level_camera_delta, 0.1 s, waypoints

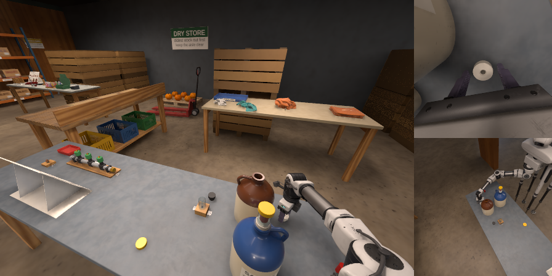R 380 696 496, 1 100 0, 78 -1 62, 62. Base. Camera 727, 0 47 88, 100 0 0

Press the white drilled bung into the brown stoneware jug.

R500499500500501500460 B499500500
